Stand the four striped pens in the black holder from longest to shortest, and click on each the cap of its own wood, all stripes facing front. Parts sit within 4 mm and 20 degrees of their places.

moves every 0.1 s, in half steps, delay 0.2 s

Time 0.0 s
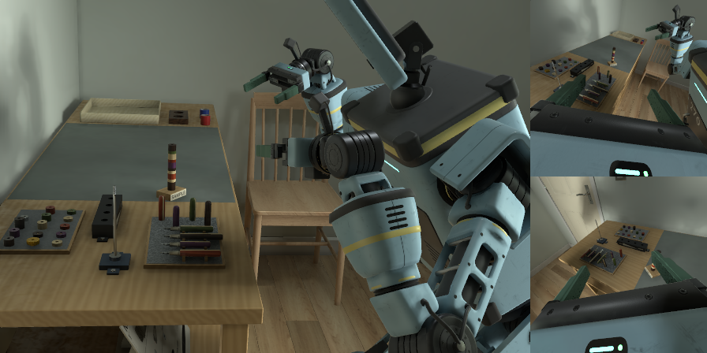C517 R501570664429536439432491573110e568621707 L515572532459523588591505541110e567622450

hold
R500494500 L500494500
R502482501e496486499 L502482501e507474492
R502466501e495472496 L502466501e514452486
R502452501499500502500e494460498 L501452498499500502500e513440488
R500444500e492450503 L500446500e506438491
R500444500e491448505 L500444500e503438493
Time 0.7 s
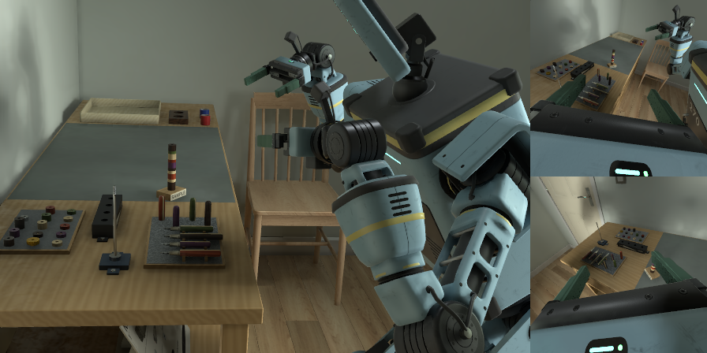C517 R501563664429535439432490573110e566615707 L515565533459523588591506541110e569613448

R500454500e496456500 L502452501e507448494
R500460500e498460499 L502458501e510452497
R500460500e501462498 L500460500e512454498
R500460500e501460498 L498462499e514452497
R500466500e503464497 L498466499e519454497
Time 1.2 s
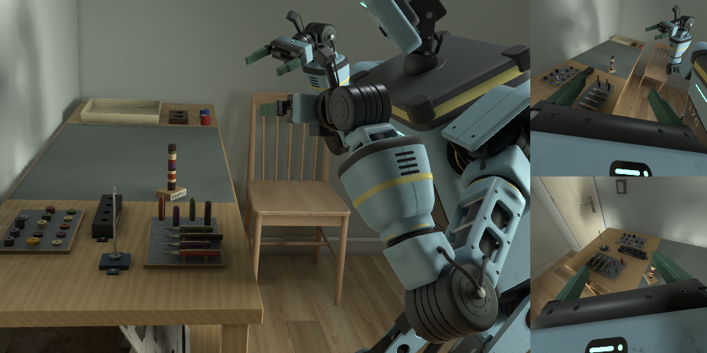C517 R501550664429535439432490573110e565603708 L516551533459523588591506541110e570598447

R498478499e507474492 L498478499e524462499
R496494499501500498500e505488493 L498494499501500498500e518480498
R498502499 L498504499
hold
hold
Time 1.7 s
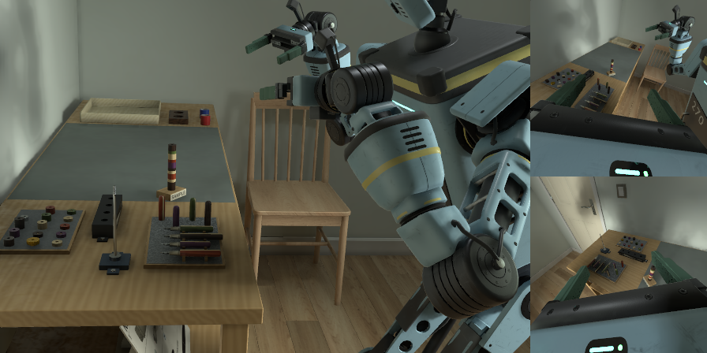C517 R500546664429536439432491573110e566597706 L515547532459523588591504541110e575591446

hold
hold
B501502502
B502506506
B503511510
B505515513
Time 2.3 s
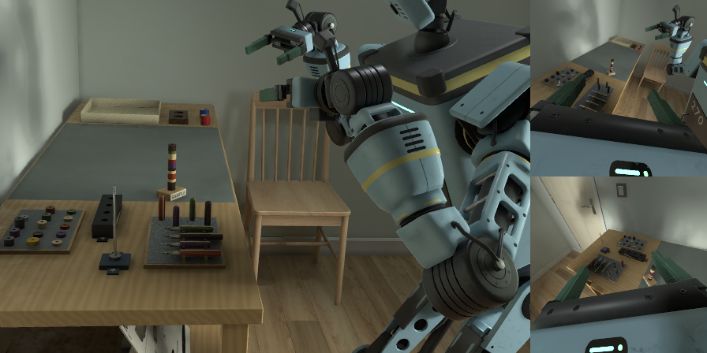C517 R500546663430536439432491573110e565597705 L515547532459523588591505541110e575591445

B506519517
B507523521
B508526524
B509529526
B510532529
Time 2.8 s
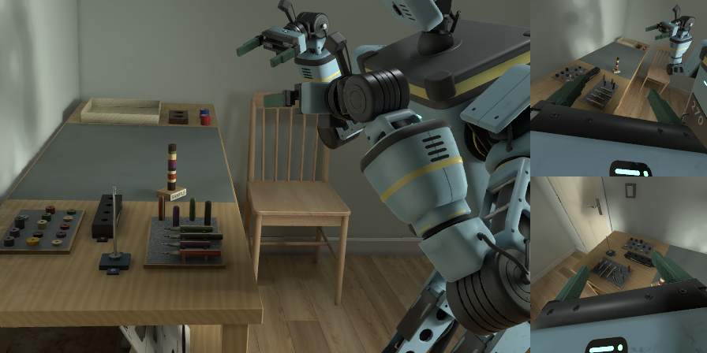C517 R494545643434536434427491568110e555597691 L518547513452523585588505548110e584591432

B510534531
B511536533
B511537534
B511538535
B511538535
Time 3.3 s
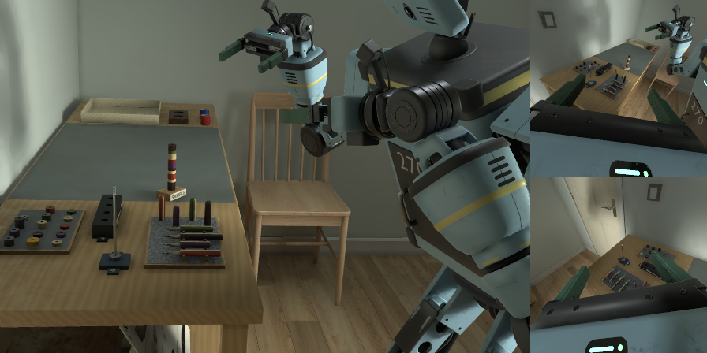C517 R486545609442536427419491559110e541597664 L525547483443523579581505558110e600591410

B511538535
B511538534
B511537533
B511534531
B510532530
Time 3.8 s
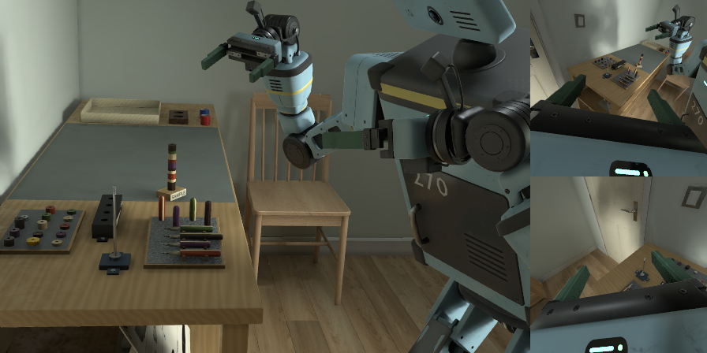C517 R482545571452536420413491548110e530597633 L537547451433523571573505568110e622591389

B509530527
B508527524
B507523521
B506519518
B505515515
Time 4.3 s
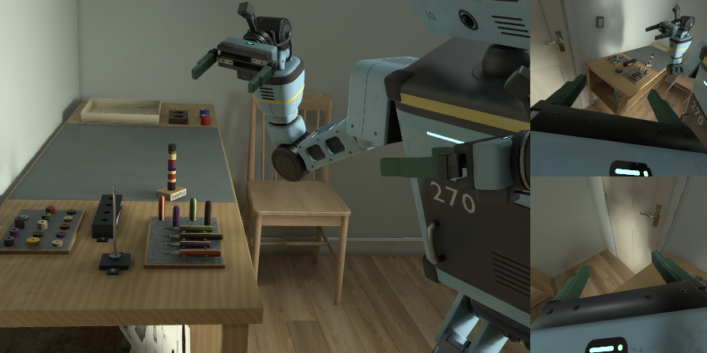C517 R482545544460536416409490539110e524597608 L548547430427523564567505574110e639591375

B504511511
B502507506
hold
hold
hold
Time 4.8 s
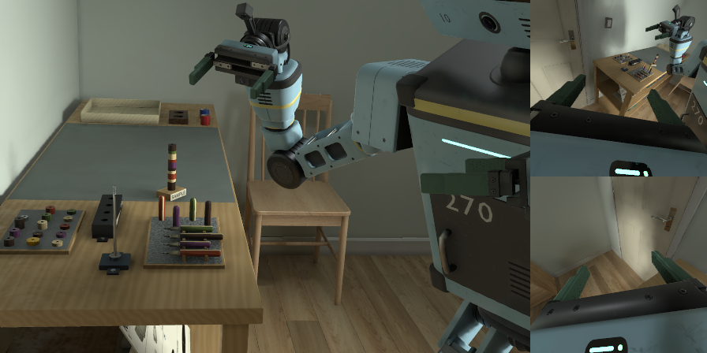C517 R483545532463536414407490536110e523597600 L554547421424523561564505577110e646591370

hold
hold
hold
hold
hold
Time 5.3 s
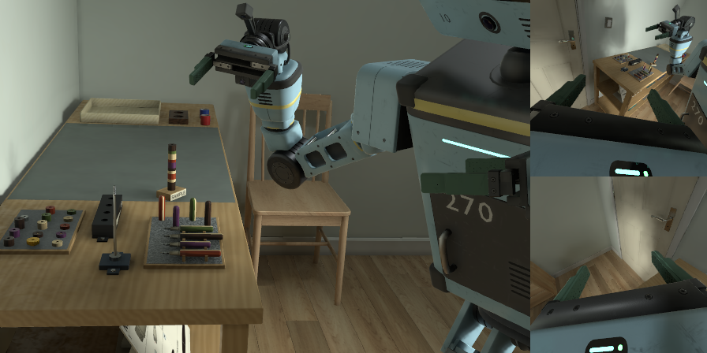C517 R483545533463536414407490536110e523597600 L554547421424523561564505577110e645591370

R488520508505504493460
R476542518510510485460
R465560525515514478460
R459570529518516475460
R460576531521516474460
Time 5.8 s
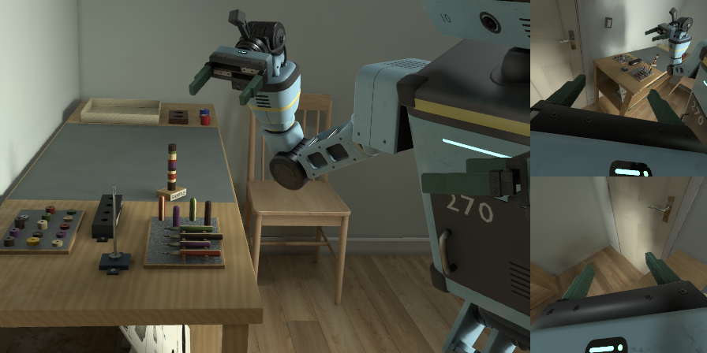C517 R477555537462548420409499542069e525598601 L554547421424523561564505577110e645591370

R461576534522516472469
R463574535520516471500
R465572534519518473500
R469570535521518474500
R471568536521516474500
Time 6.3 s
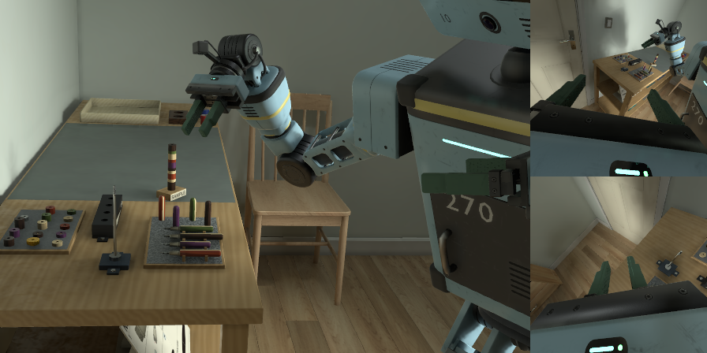C517 R468574545466568435417511555031e528596605 L554547421424523561564505577110e645591370

R475568535522516472500e508468524
R482566536522518472500e508460529
R486560535521518474500
R489556534519516473500
R491548535519516473500
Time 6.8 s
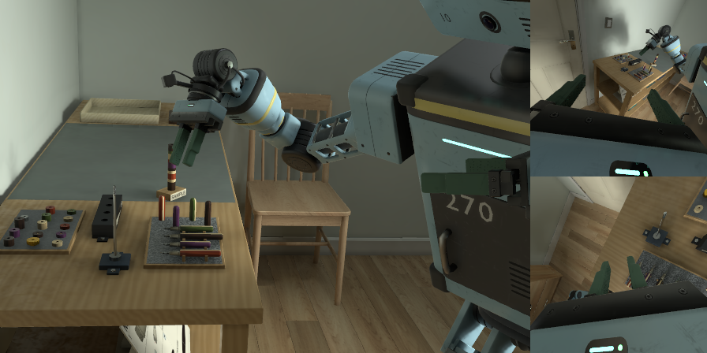C517 R463592555478586455431519570031e530589610 L554547421424523561564505577110e645591370

R495546535521516474500e491462512
R499538534521516474500e492450516
R502534533520516471500
R505530532520518471500
R505526530521518474500
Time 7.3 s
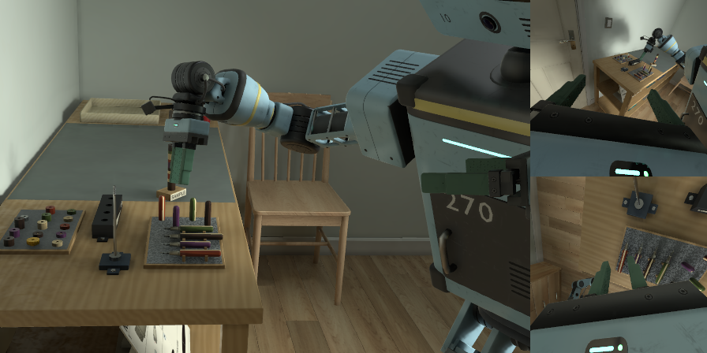C517 R462604565497596473448521583031e527578613 L554547421424523561564505577110e645591370

R507526531521516474500
R510526530519516473500
R511526526519516473500
R512528524522516472500
R512530524522516472500
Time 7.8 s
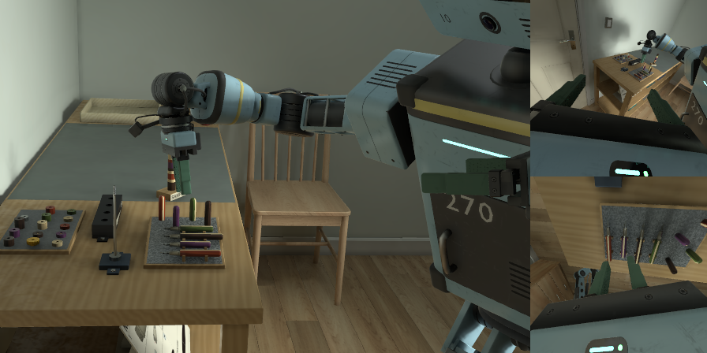C517 R464611573519598490467516593031e521570612 L554547421424523561564505577110e645591370

R515530523519516473500
R515534521519516473500
R514540520519516473500
R511546515516512481500
R509548510511510487500
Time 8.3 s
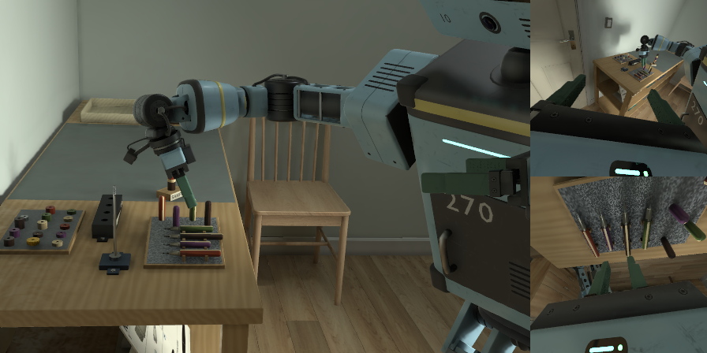C517 R468621579546589504486503599031e514560608 L554547421424523561564505577110e645591370

R504534506505506493500
R499514502
hold
R501500498
hold
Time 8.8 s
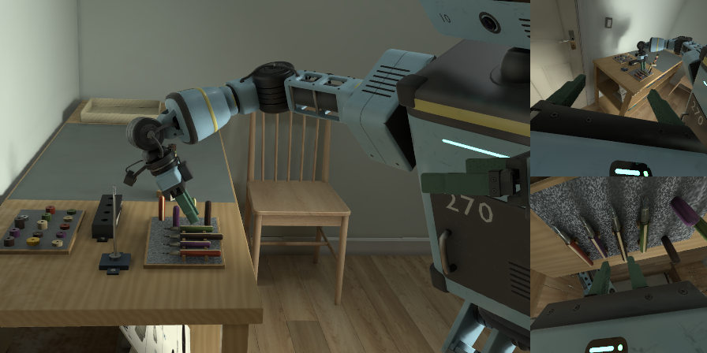C517 R469627580550587505489500599031e510555604 L554547421424523561564505577110e645591370

R500500500
R499504502
R498518506501498498500
R496534509
R496544511
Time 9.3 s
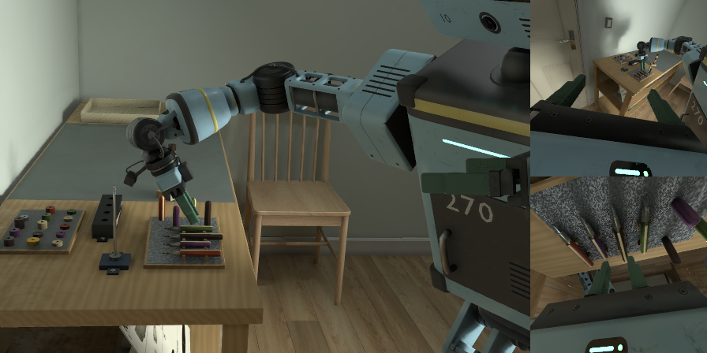C517 R469629580550587506489500599031e509554603 L554547421424523561564505577110e645591370

R496544509
R498540506
R499534502
R500522500
R500508500
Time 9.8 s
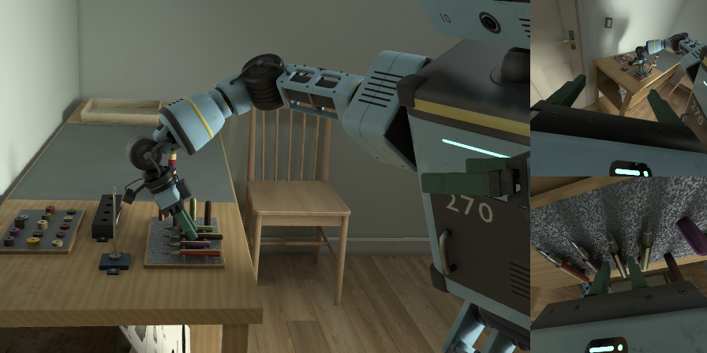C517 R468639582550586506488500599031e504552598 L554547421424523561564505577110e645591370

hold
R500500500500500500469
R500500500
hold
hold
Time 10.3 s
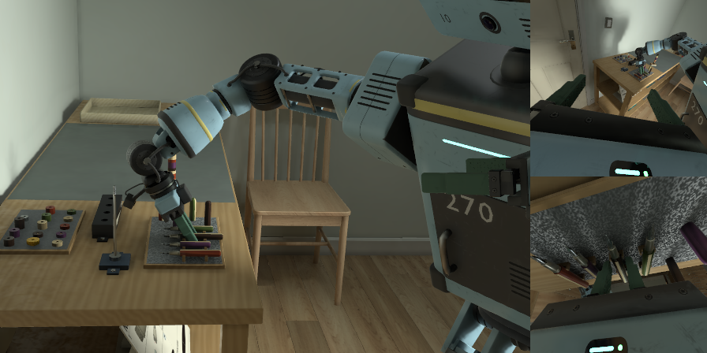C517 R468641582550586506488500599014e503552597 L554547421424523561564505577110e645591370

hold
hold
hold
R497478501501500503500
R492456503499500508500
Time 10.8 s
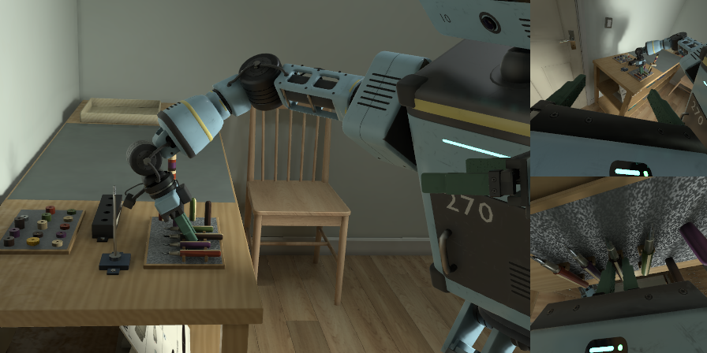C517 R468640583550586506488499599014e503552597 L554547421424523561564505577110e645591370

R481452505498498516500
R469462507497498525500
R458470507496500531500
R456476508495502535500
R456476508496500537500
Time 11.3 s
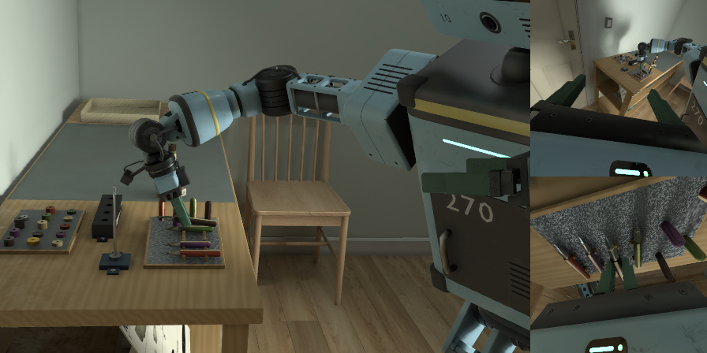C517 R462630584534594504488500599014e513560607 L554547421424523561564505577110e645591370

R455476510496500537500
R453476510497500535500
R454478508495500535500
R454478508494500536500
R455480510494500536500
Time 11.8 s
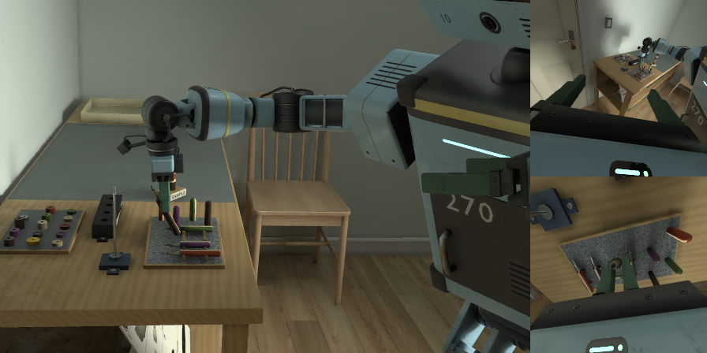C517 R448623587497600500488500599014e522572612 L554547421424523561564505577110e645591370

R455482510497500535500
R456482508497500535500
R454482508494500536500
R456486508494500536500
R456486508496502537500
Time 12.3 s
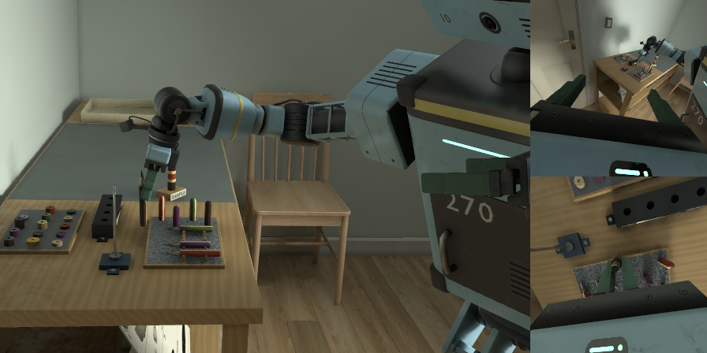C517 R436618589465593496488500599014e528579613 L554547421424523561564505577110e645591370

R456488508496502537500
R456488508494500536500
R458490509494500536500
R457492511497500535500
R458492509497500535500
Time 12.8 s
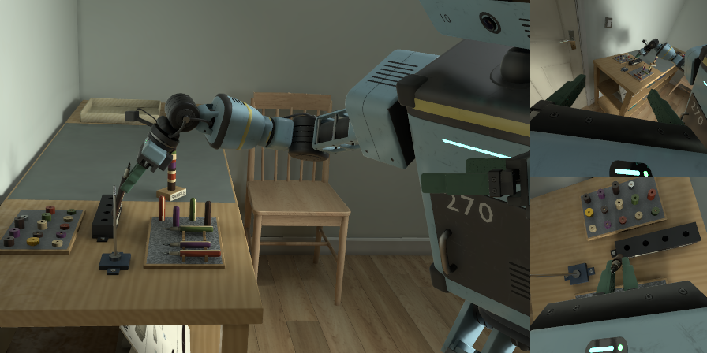C517 R426616592438578494489499599014e533587613 L554547421424523561564505577110e645591370

R458494509494500536500
R462498509494500536500
R468506509497500529500
R476514506498500521500
R486514503497500512500
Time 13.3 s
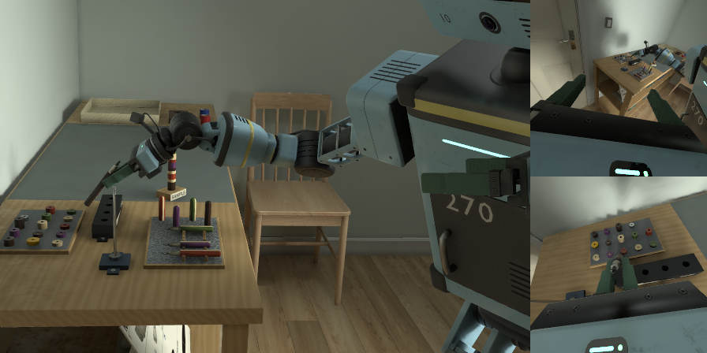C517 R414616594416554491489499599014e536596610 L554547421424523561564505577110e645591370

hold
R500502500
hold
hold
hold
R502498501502500490500
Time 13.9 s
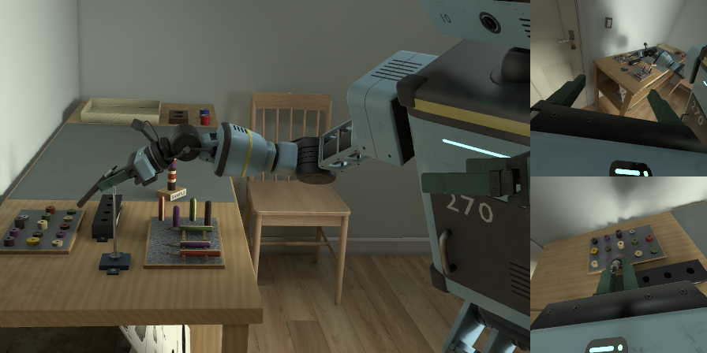C517 R413617595414551491489500599014e536598609 L554547421424523561564505577110e645591370

R502496501504500480500
R504496500505500472500
R504498500505500465500
R506496500504500463500
R506496500505500461500
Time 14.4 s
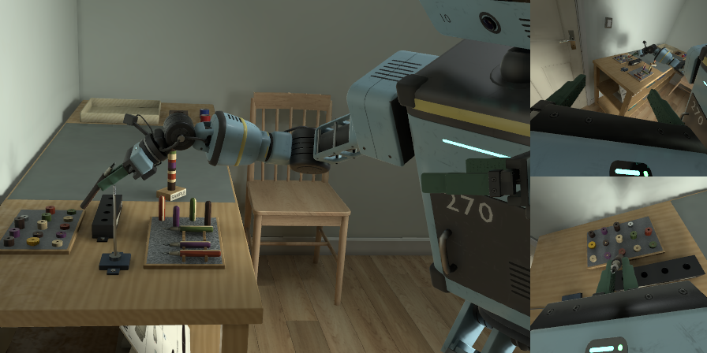C517 R414616595426566493489499599014e530589610 L554547421424523561564505577110e645591370

R506498500506500462500
R506496500506500464500
R507498498504498463500
R509502499504498463500
R508508501504500469500
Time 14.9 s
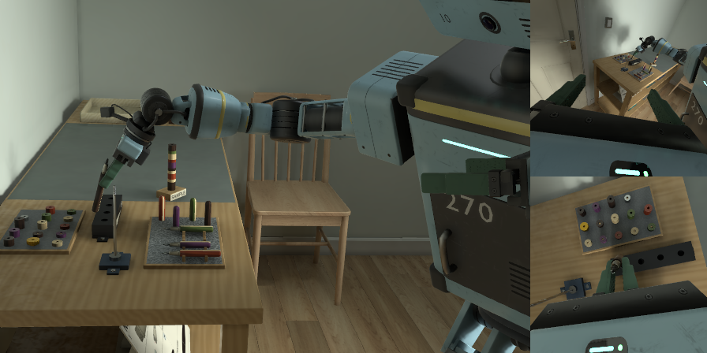C517 R416616595456590495488499599014e517571609 L554547421424523561564505577110e645591370

R506514502504500478500
R503512503503500488500e476426478
R502508501e488476491
Re497502501
hold
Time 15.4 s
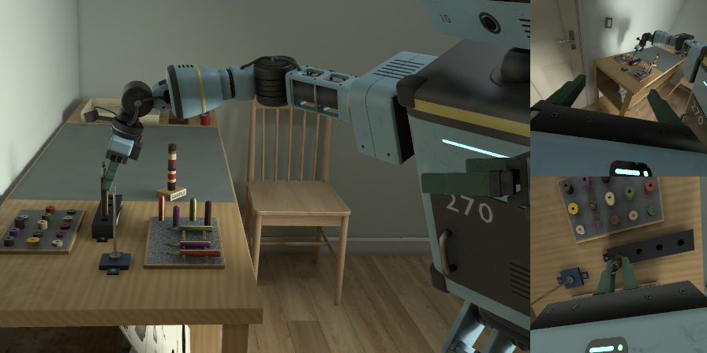C517 R417618595469595498488498599014e509552604 L554547421424523561564505577110e645591370

hold
hold
R500510500
R499520502497500501500
R497526501
R498526499
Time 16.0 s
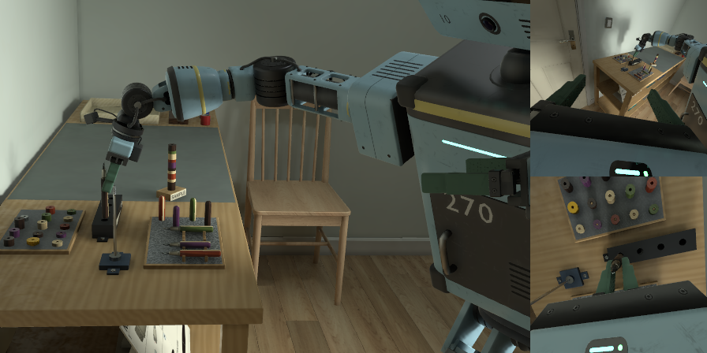C517 R417620595469595497488499599014e509552604 L554547421424523561564505577110e645591370

R500526500
R500526500
R500516500
hold
hold
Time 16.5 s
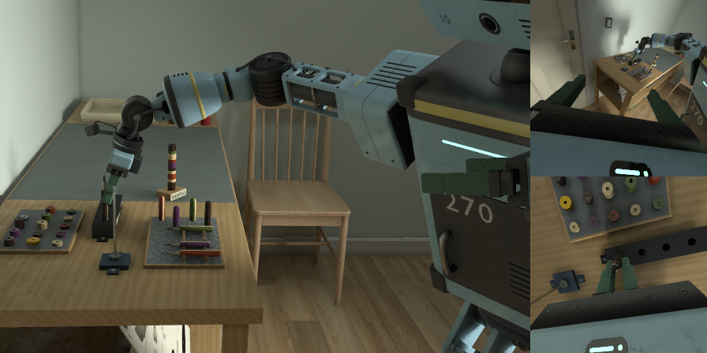C517 R417626595468595497488499599014e507550601 L554547421424523561564505577110e645591370

R502504501500500500511
hold
hold
hold
hold
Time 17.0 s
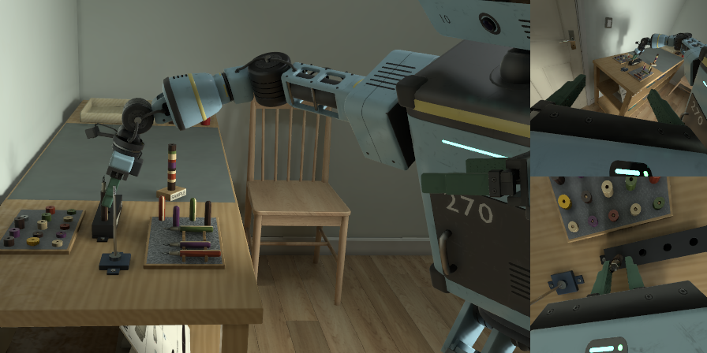C517 R417627595468595497488499599025e507551602 L554547421424523561564505577110e645591370

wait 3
R520496499499498497500
R537492498e552594548
R552492488498498493500e553606540
R567492483499500480500
R573498462497498469500
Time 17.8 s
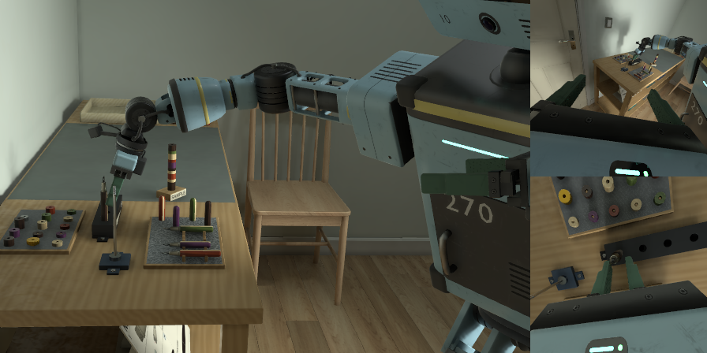C517 R422626594470595495487501599025e515564608 L554547421424523561564505577110e645590370

R572498449497496464500
R570500448497494464500
R567500449495494464500
R567500449495496464500
R568498447495496464500
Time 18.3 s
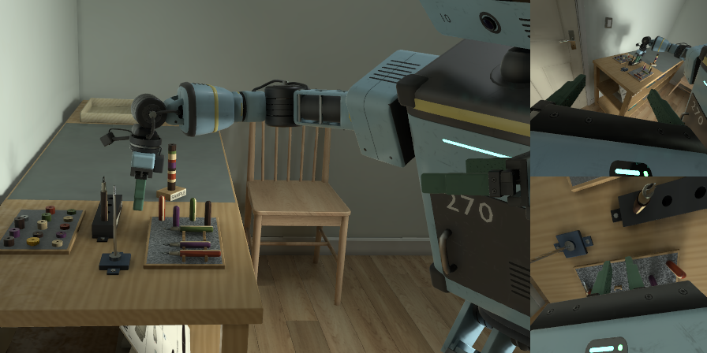C517 R442625582501600491485509598025e515564608 L554547421424523561564505577110e645591370

R570498448495496464500
R569496450495496464500
R567496451495496464500
R567500451495496464500
R561510455495496468500
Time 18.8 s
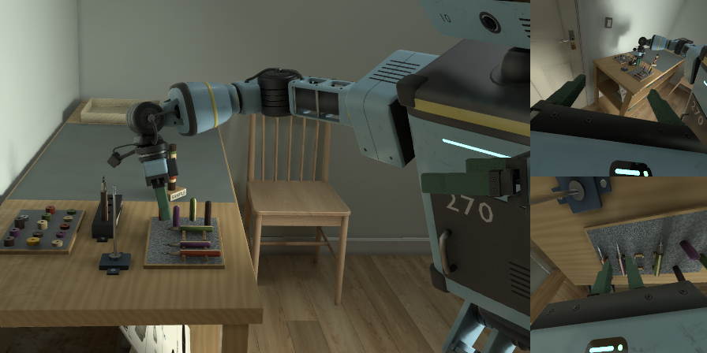C517 R458624569530595488486517597025e510554605 L554547421424523561564505577110e645591370

R545526466497498475500
R528532479498498484500
R511522489
R501508496498500499500
hold
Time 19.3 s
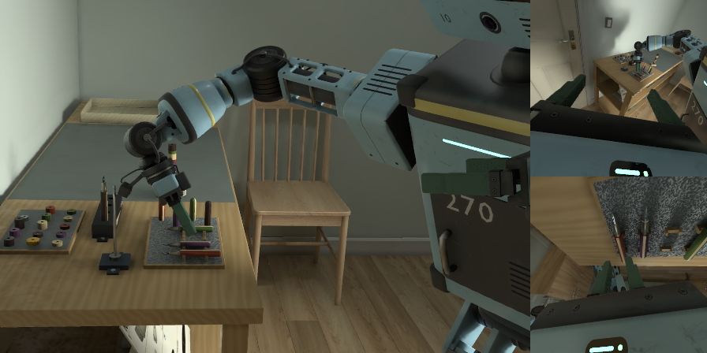C517 R470629560551585486487523596025e503547597 L554547421424523561564505577110e645591370

hold
hold
R499520502
R499540502498502499500
R499546502
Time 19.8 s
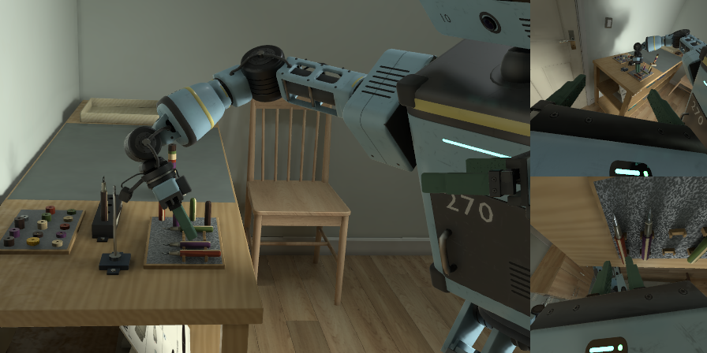C517 R470630560551585485488524596025e503547596 L554547421424523561564505577110e645591370

R497540501
R498524499
hold
hold
R502500501500500500475
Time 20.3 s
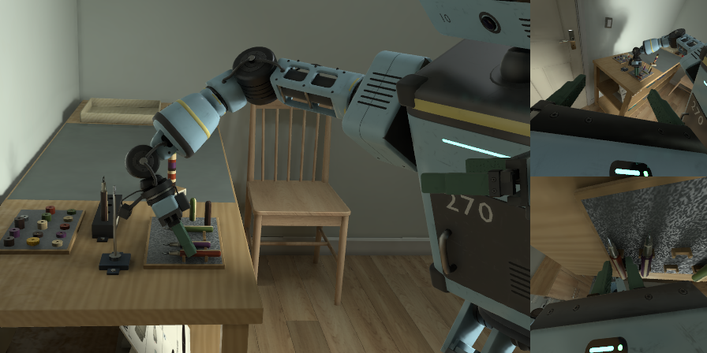C517 R470639560551585484489525596025e500548592 L554547421424523561564505577110e645591370

hold
hold
hold
hold
hold
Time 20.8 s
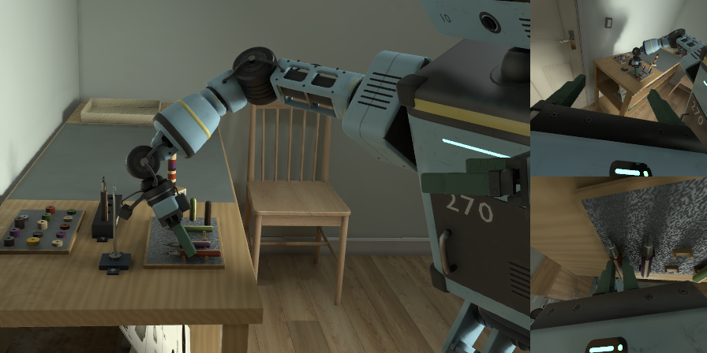C517 R470639560551585484488525596014e500548592 L554547421424523561564505577110e645591370

R500476500
R497452503
R487446510499500508500
R479454520497500518500
R467468530496498526500
R456482534496498533500e554600553
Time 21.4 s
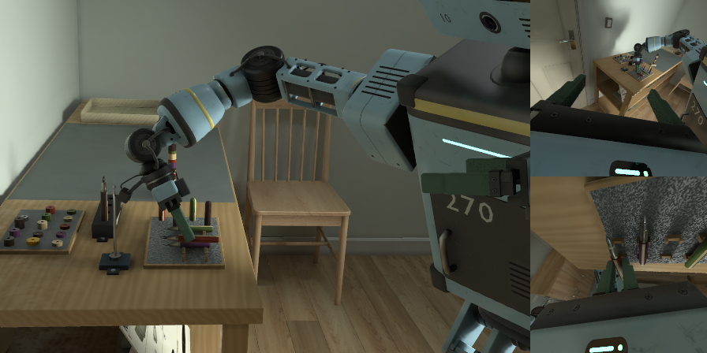C517 R466628563543589483486525596014e507549601 L554547421424523561564505577110e645591370

R451488537494498536500e553604540
R450490539494500538500e547582527
R450488540495500539500e538560517
R450484539495500539500
R450486539495500539500
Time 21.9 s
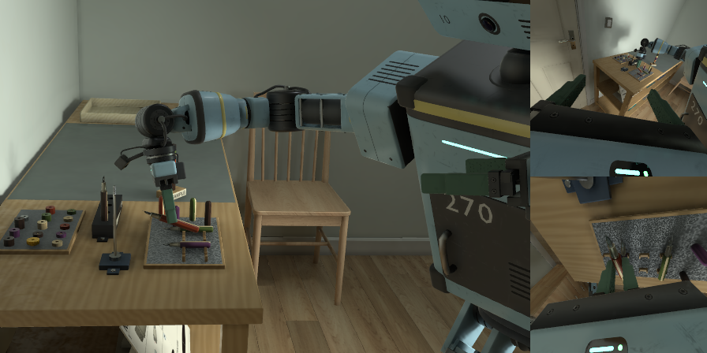C517 R454625573511597479477523595014e519572610 L554547421424523561564505577110e645591370

R450488539494498538500
R450488539494498536500
R452490539496500537500
R452490539495500539500
R451488537494500538500
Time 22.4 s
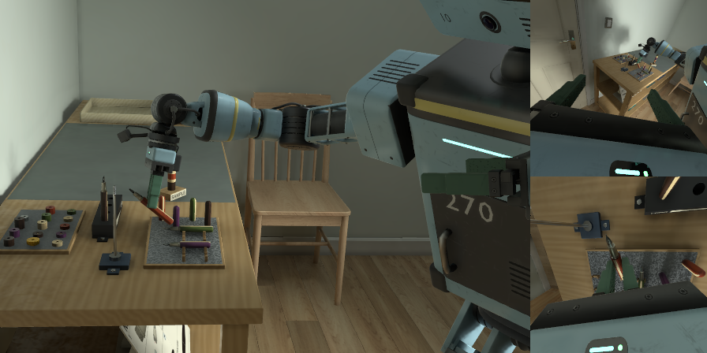C517 R441622584477594475469518593014e527581612 L554547421424523561564505577110e646591370

R451488537494500538500
R452490539494500538500
R452492539494500538500
R452490539495500539500
R453490537496500537500
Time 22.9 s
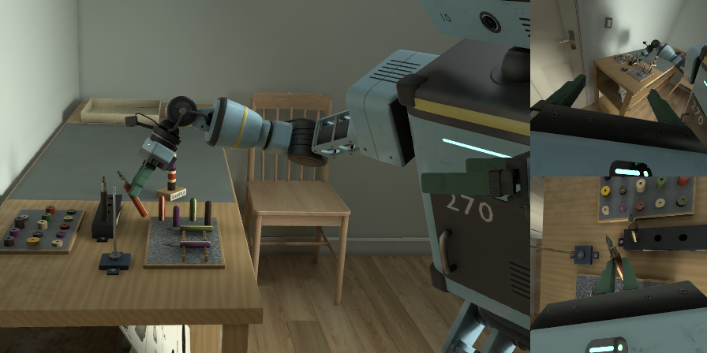C517 R429619594449580470464512592014e533590611 L554547421424523561564505577110e645591370

R455490538494500536500
R454492540494500538500
R457496539494500538500
R464506531496500531500
R473516524498500523500
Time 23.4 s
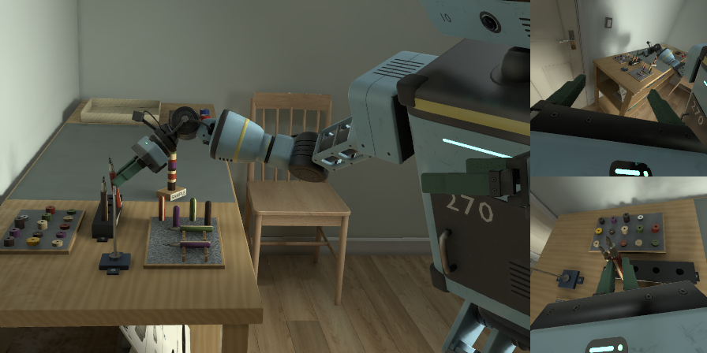C517 R416617605423554466460502592014e533597607 L554547421424523561564505577110e646591370

R487516512499500513500
R496508505
hold
hold
hold
